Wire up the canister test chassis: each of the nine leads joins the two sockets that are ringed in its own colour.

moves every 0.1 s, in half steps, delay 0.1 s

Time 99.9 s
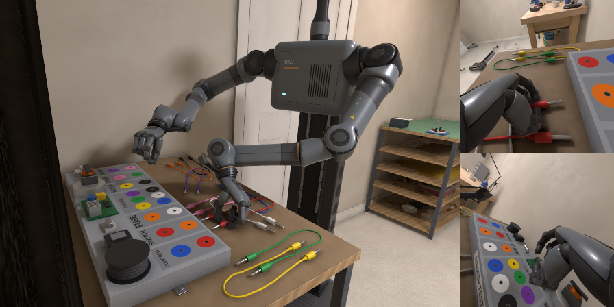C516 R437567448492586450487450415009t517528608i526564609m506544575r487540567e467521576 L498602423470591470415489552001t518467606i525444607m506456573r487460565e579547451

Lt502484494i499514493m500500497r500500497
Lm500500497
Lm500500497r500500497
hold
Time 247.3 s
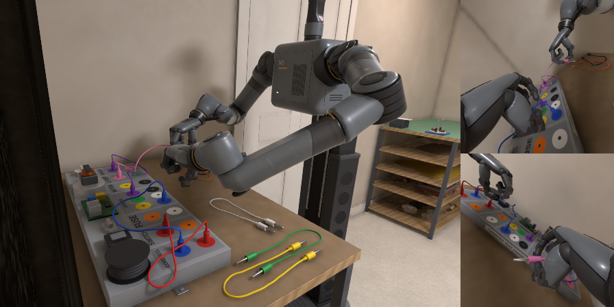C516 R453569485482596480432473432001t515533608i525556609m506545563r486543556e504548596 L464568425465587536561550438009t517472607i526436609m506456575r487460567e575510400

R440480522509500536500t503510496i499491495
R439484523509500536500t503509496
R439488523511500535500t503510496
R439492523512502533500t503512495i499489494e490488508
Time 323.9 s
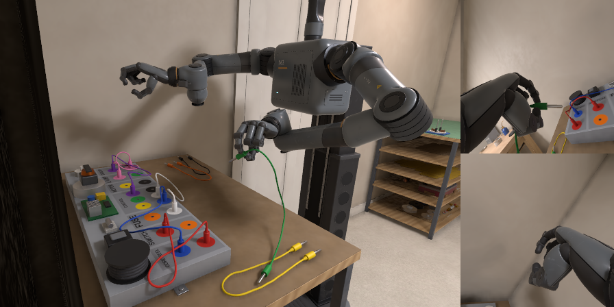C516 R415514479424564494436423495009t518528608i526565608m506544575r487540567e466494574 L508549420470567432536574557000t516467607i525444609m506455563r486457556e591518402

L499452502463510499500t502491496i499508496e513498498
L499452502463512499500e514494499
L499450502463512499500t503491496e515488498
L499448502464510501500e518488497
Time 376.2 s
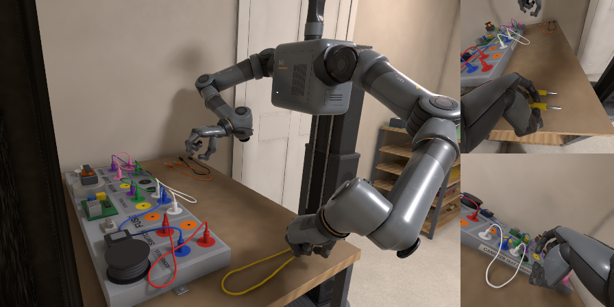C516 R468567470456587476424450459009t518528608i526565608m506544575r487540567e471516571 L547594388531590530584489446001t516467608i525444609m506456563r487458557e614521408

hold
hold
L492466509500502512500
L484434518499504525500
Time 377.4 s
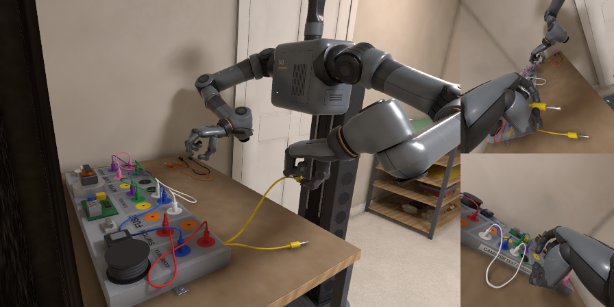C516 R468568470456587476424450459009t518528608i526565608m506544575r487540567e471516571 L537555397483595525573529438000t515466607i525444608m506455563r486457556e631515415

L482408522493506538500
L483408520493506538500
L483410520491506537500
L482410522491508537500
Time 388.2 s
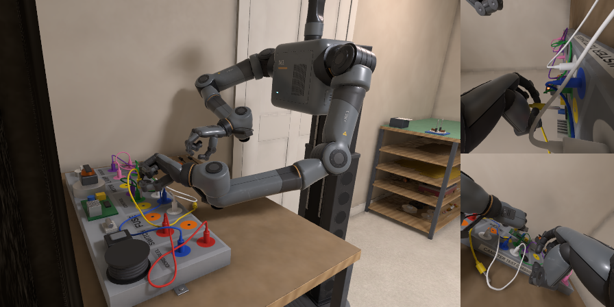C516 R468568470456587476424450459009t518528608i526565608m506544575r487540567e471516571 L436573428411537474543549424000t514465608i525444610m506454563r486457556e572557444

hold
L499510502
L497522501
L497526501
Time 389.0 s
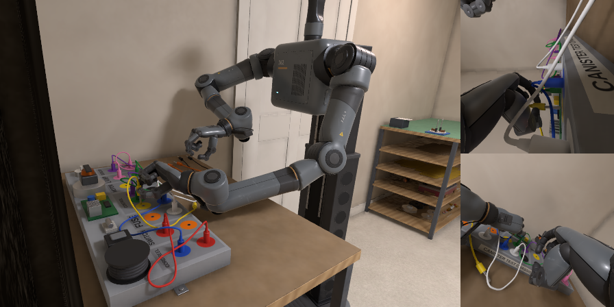C516 R468568470456587476424450459009t518528608i526565608m506544575r487540567e471516571 L435578428411536474542549424000t514465608i525444610m506454563r486457556e570557447

L500510500
L500512500
L503514499t505489495i499512493m500501501
L501514498499500497500t506487494i499513492
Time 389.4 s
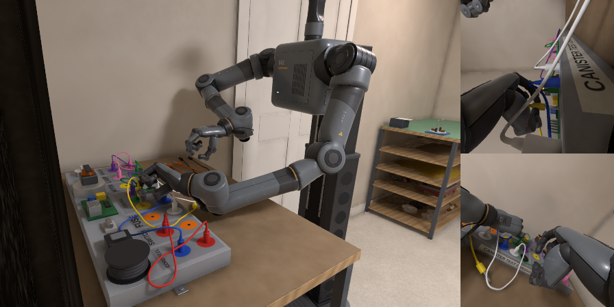C516 R469567470456587476424450459009t518528608i526565608m506544575r487540567e471516571 L435579428410536474542549424000t513465608i525444610m506454563r486457556e569557448

L501514498t506485493i499515491
Lt507484491i499516489
Lt507482491i499518488
L499510497t507482490i498519487
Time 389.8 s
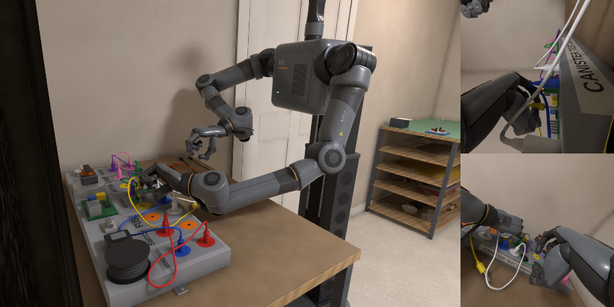C516 R469567470456587476424450459009t518528608i526565608m506544575r487540567e471516571 L436580429411537474542548423000t513464607i525444610m506455563r486457556e569557448

L499498497
L500484496
L501466498
L502460501t507486493i499515490m500499499
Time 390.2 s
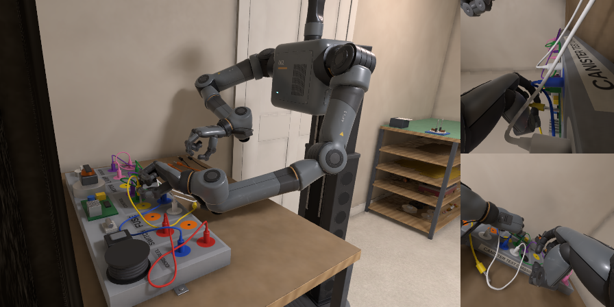C516 R468568470456587476424450459009t518528608i526565608m506544575r487540567e471516571 L435577428411537473543548424000t512464607i525445610m506455563r486457556e570557446

L502474501t507490495i499511493
Lt506492496i499510494
hold
hold
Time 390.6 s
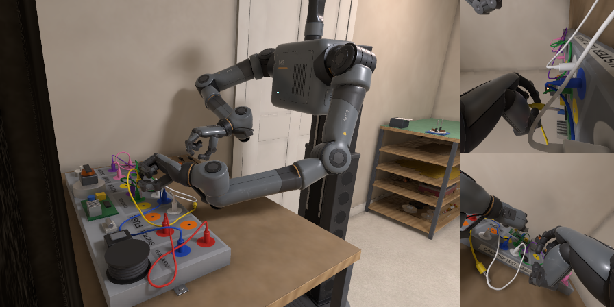C516 R468567470456587476424450459009t518528608i526565608m506544575r487540567e471516571 L436573428411537474543548424000t513465608i525445610m506454563r486457556e571557444

hold
hold
L504510500502500501500
L506522501
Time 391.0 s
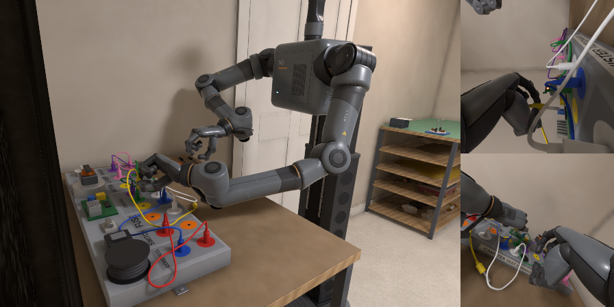C516 R468568470456587476424450459009t518528608i526565608m506544575r487540567e471516571 L436573428411537474543548424000t513465608i525445610m506454563r486457556e571557444

L506526501503500502500
L504520500
L504514500
L502510501
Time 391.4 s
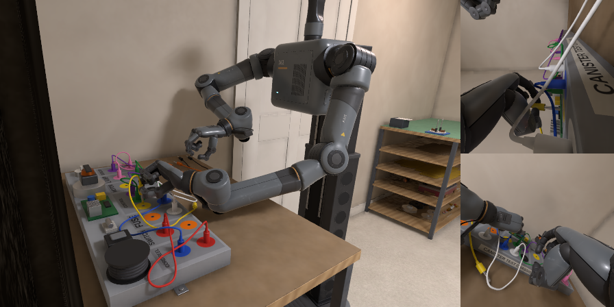C516 R468568470456587476424450459009t518528608i526565608m506544575r487540567e471516571 L437578428411536474542550424000t513465608i525445610m506454563r486457556e571558447

L500510500
L500510500
L500512500
L500510500
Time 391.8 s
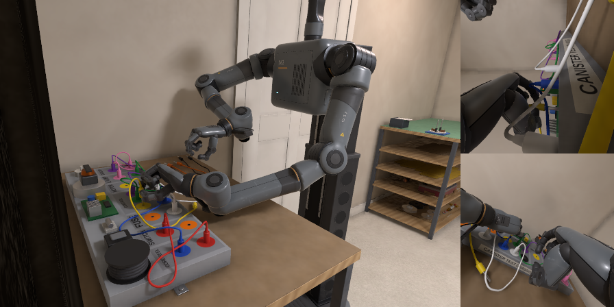C516 R468568470456587476424450459009t518528608i526565608m506544575r487540567e471516571 L437580428411537474542550424000t513465608i525445610m506454563r486457556e571558448

L500506500t506488495i499511493m500501501
Lt506486494i499513492
Lt506485493i499515491
Lt507483491i499516489
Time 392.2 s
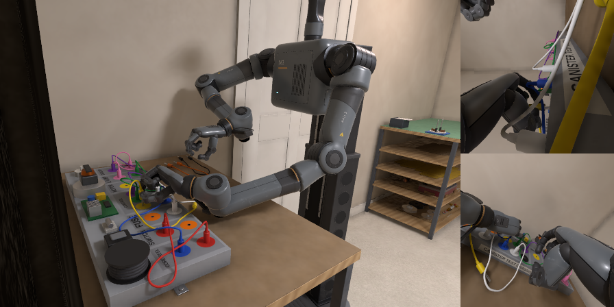C516 R468568470456587476424450459009t518528608i526565608m506544575r487540567e471516571 L437581428411537474542550424000t513465608i525445610m506455563r486457556e570558448

L502500501t507480490i499518487
L504502500501500503500
L506504501
L504510500t507485492i499515490m500499499
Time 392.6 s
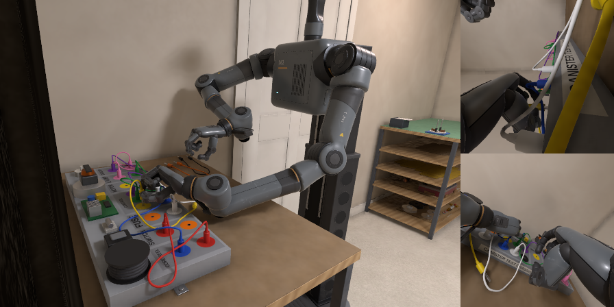C516 R468568470456587476424450459009t518528608i526565608m506544575r487540567e471516571 L437581429410536474542550424000t512464608i525445610m506455563r486457556e570558448

L503514499503500499500t506488494i499512492
L501516498506498490500t507486493i499514491
L499516497511498479500t508485492i499516489
L499516497512498472500t508483491i499517488m500500501
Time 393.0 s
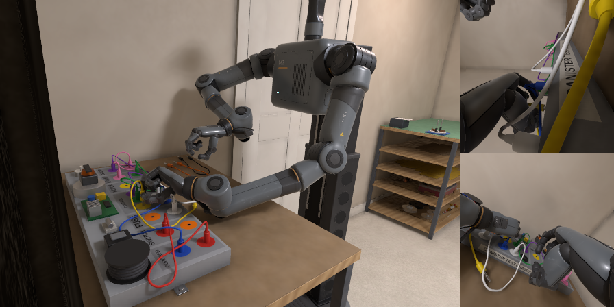C516 R468567470456587476424450459009t518528608i526565608m506544575r487540567e471516571 L438583429412541475544551426000t511464607i525445610m506454563r486457556e570558448

L499516497512500472500t509482490i499519487
L498518499508500484500
L500526500
L502536501t509482490
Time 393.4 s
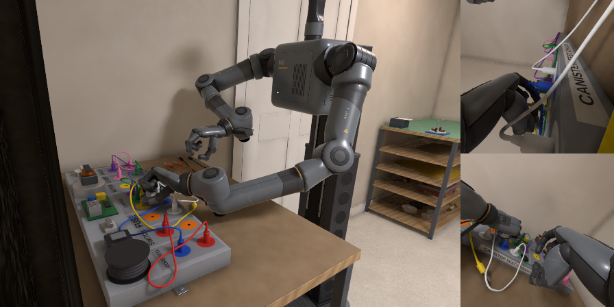C516 R469567470456587476424450459009t518528608i526565608m506544575r487540567e471516571 L438585429419554478552549430000t511464607i525445610m506454563r486457556e571555439

L502546501
L500554500
L500560500
L500552500
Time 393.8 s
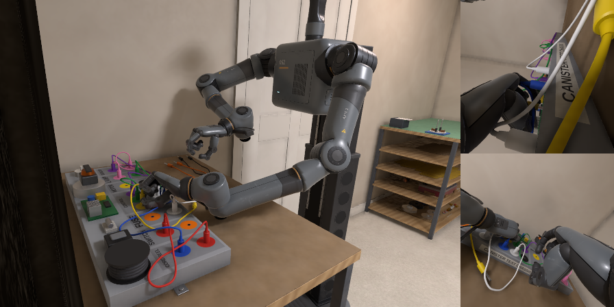C516 R469567470456586476424450459009t518528608i526565608m506544575r487540567e471516571 L438589428419554478551549430000t508461605i525445610m506454563r486457556e570555442

L500538500
L500520500
L500502500
L500498500
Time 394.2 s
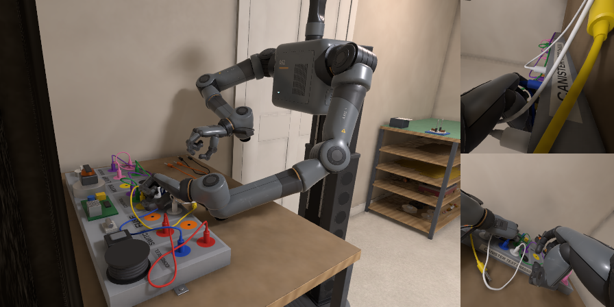C516 R469567470456586476424450459009t518528608i526565608m506544575r487540567e471516571 L438589428420555478553549430000t508462605i525445610m506454563r486457556e569555442

L500498500
hold
hold
hold
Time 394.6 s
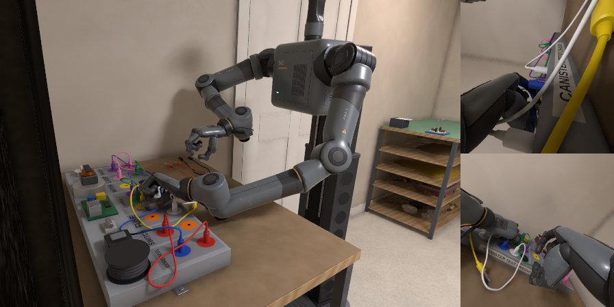C516 R468567470456587476424450459009t518528608i526565608m506544575r487540567e471516571 L438589428420555478553548430000t509462606i525445610m506454563r486457556e571555441

hold
Lt510485493i499517488m500501501r500500501
Lt508494497i500507493m500502503r500501505
Lt505505501i501495498m500501508
Lt504509502i501491499m500501509r500502509
Lt506509502i501490499m500500509r500501509
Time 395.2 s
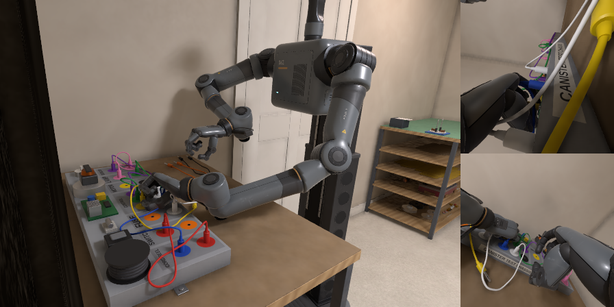C516 R468567470456587476424450459009t518528608i526565608m506544575r487540567e471516571 L438589428420555478552548430000t510464606i525444609m506456566r487459559e571555441

Lt507508501m500499507r500500509
Lt509507501i500498500m500499505r500499506
Lt509506500m500499505
Lt509505500m500499504
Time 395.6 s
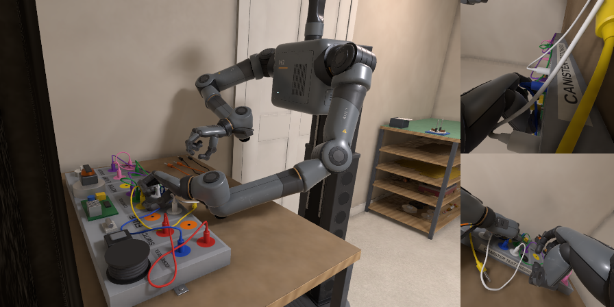C516 R469567470456586476424450459009t518528608i526565608m506544575r487540567e471516571 L438587429419554478552548429008t514471607i526435609m506457574r487460569e571555441

hold
L499506497t509504500r500500499
L498492496r500501497e503502499
L498482496e505500496
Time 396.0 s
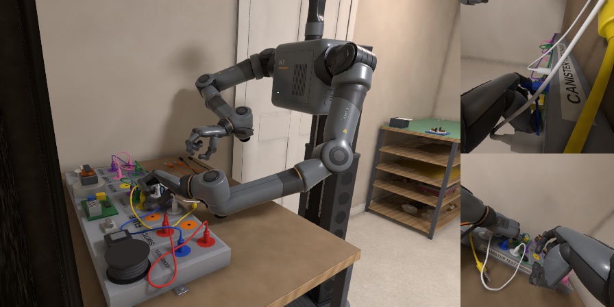C516 R469567470456586476424450459009t518528608i526565608m506544575r487540567e471516571 L438587429419554477552547429009t517472606i526436609m506456576r487459570e571555440

L499478497t504502501e505496491
L500478500m500499500r500500499e505494489
L500486500t498500501
L500494500t495498501m500500498
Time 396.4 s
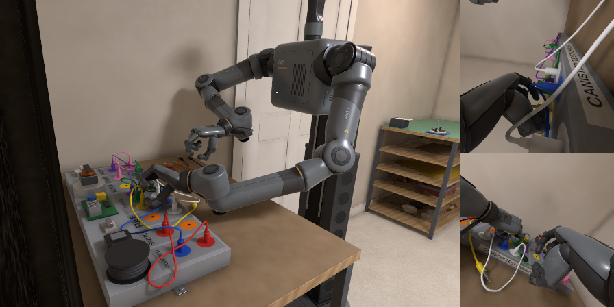C516 R468567470456587476424450459009t518528608i526565608m506544575r487540567e471516571 L438583429420555478552548430012t524475607i526436609m506456578r487460567e572555438

Lt494497500m500501498
hold
Lt498498500
hold
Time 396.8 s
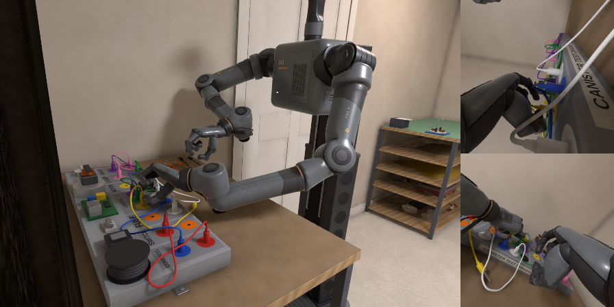C516 R468568470456587476424450459009t518528608i526565608m506544575r487540567e471516571 L438582429420555478552548430010t518473607i526436609m506456576r487460567e572554438

Lt500496500i500505500
hold
Lt500501500i500505500
Li500505500
Li500505500
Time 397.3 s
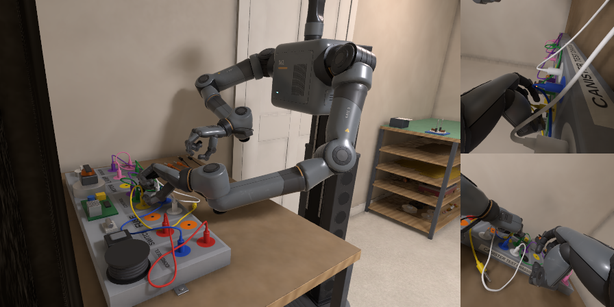C516 R468568470456587476424450459009t518528608i526565608m506544575r487540567e471516571 L438582428420555478552548430006t517471608i525440609m506456575r487460567e572554438

Li500505500
Li500505500
Lt500499500i500503500
Lt500496499i500502499m500500499r500500499
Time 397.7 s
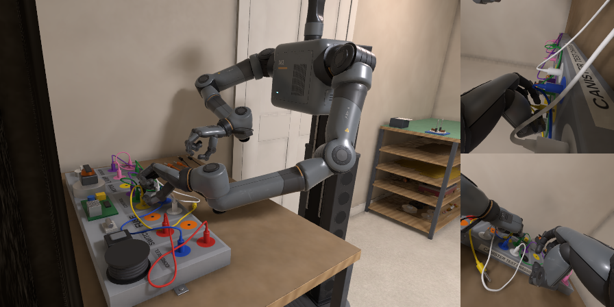C516 R468568470456587476424450459009t518528608i526565608m506544575r487540567e471516571 L438582429419555478552548430005t517473608i525446609m506456575r487460567e572554438

Lt501493498i500504497m500500497r500500497
Lt501491496i500506495
Lm500500497r500500497
Lt501490496i499509494m500500497r500500497
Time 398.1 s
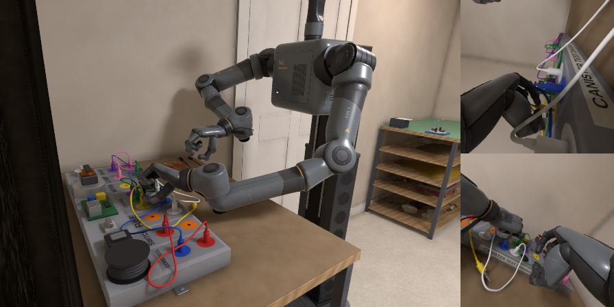C516 R468568470456587476424450459009t518528608i526565608m506544575r487540567e471516571 L438582428420555478552548430002t517470608i525446609m506456573r487460564e572554438

Lm500500497r500500497
Li499510494m500500497r500500497
Lm500500497r500500497
L500502500t503490496i499510494m500500497
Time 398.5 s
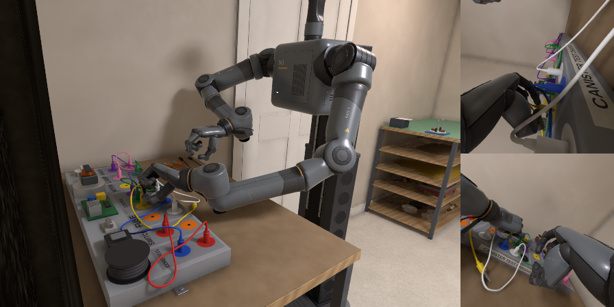C516 R468568470456587476424450459009t518528608i526565608m506544575r487540567e471516571 L438582429420555478552548430002t516470608i524447609m506456569r487460560e572554438

L500506500m500500497r500499498
L500516500
L500528500t504490496m500500497r500499498
L501542498
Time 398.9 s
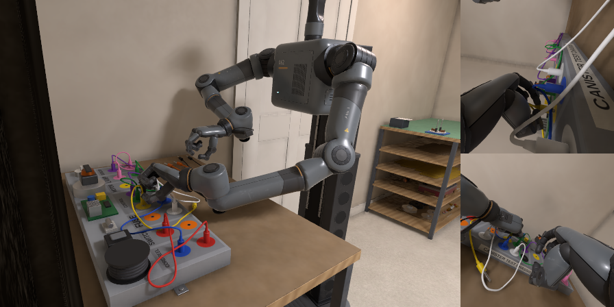C516 R469567470456586476424450459009t518528608i526565608m506544575r487540567e471516571 L437582429419554478552549430001t515469608i524448608m506456566r487459558e572555439

L503548499
L503544499t506491496m500499499r500498499
L504540500t505491497i499511495
L501518498
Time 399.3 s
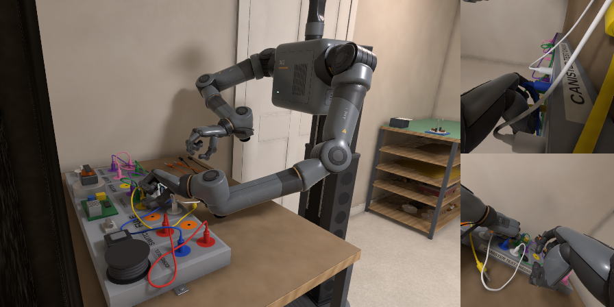C516 R469567470456586476424450459009t518528608i526565608m506544575r487540567e471516571 L437586429419554478552549430000t512468607i525446609m506456564r487458557e570555441

L501492498
L501484498
L501486498
Lt505488495i499511493
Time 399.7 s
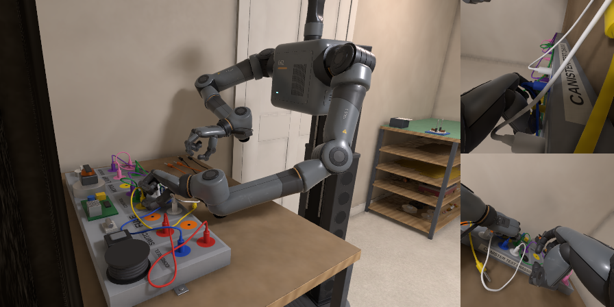C516 R468568470456587476424450459009t518528608i526565608m506544575r487540567e471516571 L438587429420556478553548430001t513469608i524448610m506455563r486457556e571555440

hold
hold
L501492498
L501494498
hold
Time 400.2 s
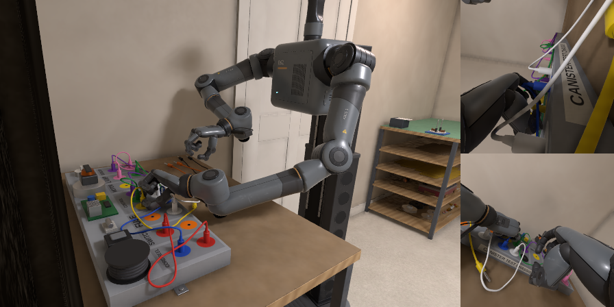C516 R468568470456587476424450459009t518528608i526565608m506544575r487540567e471516571 L438587429420555478552548430001t513469608i524448610m506455563r486457556e571555440

hold
Lt505489495i499509493m500500501r500501501
Lt505494497i500501496m500501505r500502504
Lt504500499i501491499m500499507r500501507
Lt504502499i501489499m500501509r500502509
Lt503503499i501489500m500501507
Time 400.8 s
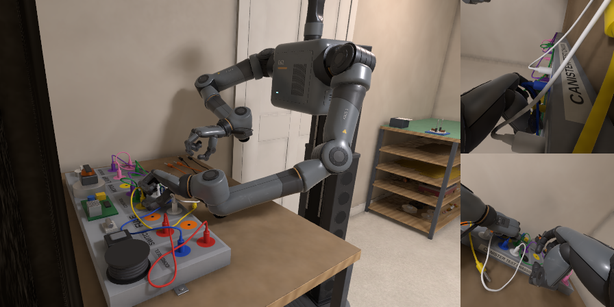C516 R468568470456587476424450459009t518528608i526565608m506544575r487540567e471516571 L438587428420555478552548430002t515469608i525445609m506456568r487458560e571555440

Lm500501505r500501504
Li500498500
Li500501500
hold
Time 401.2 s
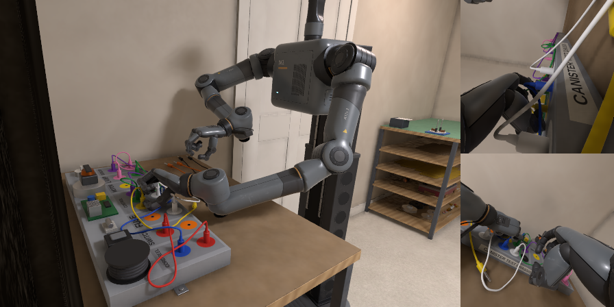C516 R468568470456587476424450459009t518528608i526565608m506544575r487540567e471516571 L438586428419555478552548430010t518472607i526435609m506456575r487460567e571555440

Lm500500501
L506494501
L516480505
L526464507
L536452510t499500500
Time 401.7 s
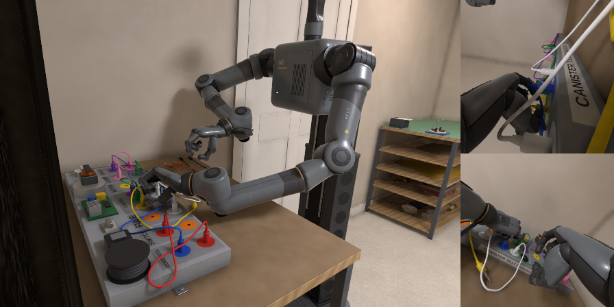C516 R468568470456587476424450459009t518528608i526565608m506544575r487540567e471516571 L439584429420555478552548430009t518472607i526436609m506456575r487460567e573555439

L541440509t499499501m500500499
L542428507
L546424502
L554430493
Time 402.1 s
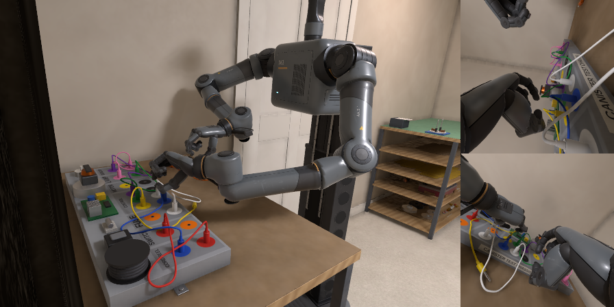C516 R468568470456587476424450459009t518528608i526565608m506544575r487540567e471516571 L447572431420555478553548430009t517472608i526436609m506456575r487460567e584552430

L563444485
L573464481
L574480482
L567490483
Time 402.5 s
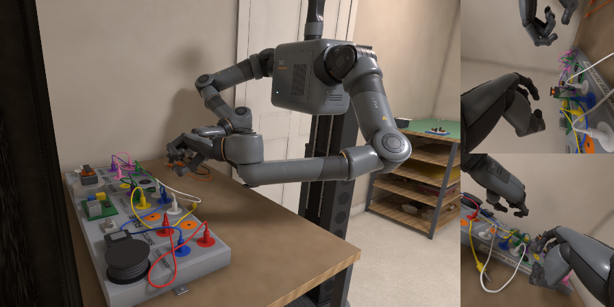C516 R468568470456587476424450459009t518528608i526565608m506544575r487540567e471516571 L459561428420555478553548430008t517471608i526436609m506456575r487460567e599543420

L551494487
L530498490
L513500494
hold
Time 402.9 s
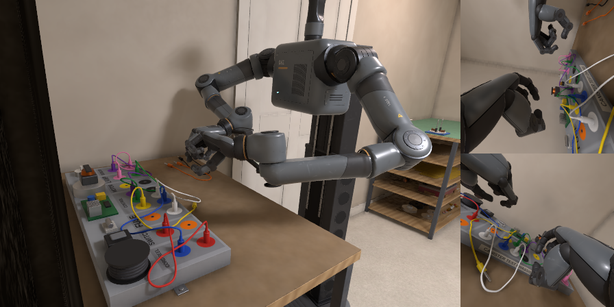C516 R468567470456587476424450459009t518528608i526565608m506544575r487540567e471516571 L472559425420555478553548430008t517471608i526436609m506456575r487460567e609542422

hold
L502500501
L502500501
R502500489497506493500 L509502494505496496500
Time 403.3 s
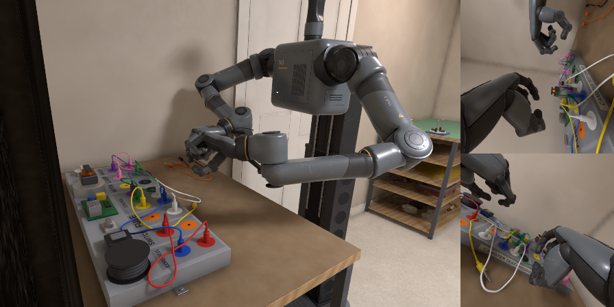C516 R468568470456587476424450459009t518528608i526565608m506544575r487540567e471516571 L473559425420555478552548430008t517471608i526436609m506456575r487460567e610542423

R504502470493518484500t500504498i500496499m500500499r500500499 L525504482513490490500
R509504454489526479500t500501500i500498501m500500499r500500501 L538504472519484484500
R513504449489526477500t500503499i500497499r500500499e520532444 L542506467521484480500
R511504448489526477500t501509496i499492496m500500498r500500498e522528445 L542506467523484481500
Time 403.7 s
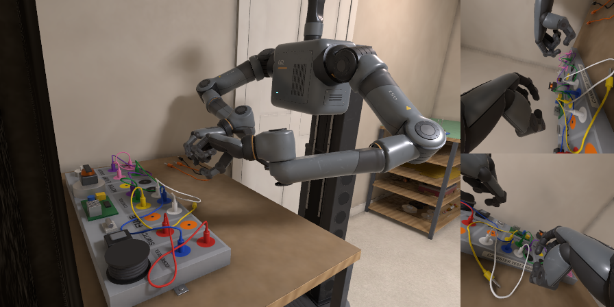C516 R470568463463590476414457473006t518530607i525562609m506544574r487540567e473521565 L479560420427565478562550440008t517471608i526436609m506456575r487460567e614536419

R509504451486528477500t500499500i500499500m500500501r500499500e525528447 L540506469523482481500
R509508454486528477500t501504498i500495498m500500499r500500499 L541506471523482481500
R509512454486526477500t499496503i500504503m500500502r500500502 L541506471523484481500
R508518456485526479500m500500501 L539506470522484483500
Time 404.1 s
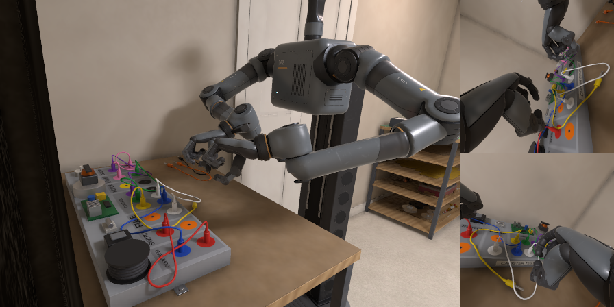C516 R472570452474593473404472495000t518534606i525558607m506544574r487540565e478527553 L488562413440578482576549457008t517471608i526436609m506456575r487460567e620522412

R508524456485526479500t499497502r500500501 L540506469522484483500
R508528460485526479500 L542508470524484484500
R508534465483526478500e533520466 L542506470524482484500
R506538471482528480500 L542506470521484485500
